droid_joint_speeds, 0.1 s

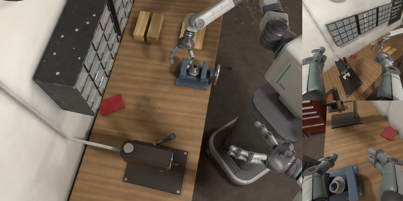R joints 98 131 -115 127 117 -43 31, 314 -517 232, 63 45 -64, 58 -82 0, 73, tips 0 -46 146, 12 44 146, -12 44 146. L joints 61 39 -25 109 -77 65 -124, 452 44 678, 27 -94 -23, -94 -19 -29, 126, tips 0 75 145, 12 -74 147, -12 -74 147. Torso joints 457. Camera 793 112 1562, -16 -36 -92, -85 52 -6

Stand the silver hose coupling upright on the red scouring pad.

[-0.29, 0.44, -0.13, 0.15, 0.25, 0.26, -0.47, 0.43, 0.000, 0.000, 0.000, 0.000, 0.000, 0.000, 0.000, 0.000, 0.000, -0.05, 0.01, 0.00, 0.02, 0.00, -0.02, -0.02, 0.00, 0.000, 0.000, 0.000, 0.000, 0.000, 0.000, 0.000, 0.000, 0.000, 0.016]
